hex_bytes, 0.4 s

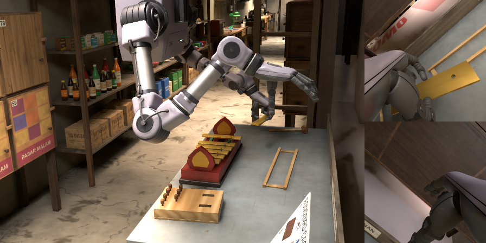R 292 289 1110, 34 93 -10, 92 -36 -15, 96, tips 15 -12 123, 26 105 124, 5 106 125, -16 106 122, -40 102 103. L 368 577 1927, 0 100 0, -92 0 39, 20, tips 14 -22 109, 23 -70 110, 5 -44 64, -12 -43 57, -28 -40 52. Base. Camera 728, -1 29 96, 100 3 0

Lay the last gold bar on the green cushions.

8008008008008008000008008008008008008008008008008008008008008008008778F077D7F57F846FF2B80C7E67F480080C7F3800800800800800800800800800800800800
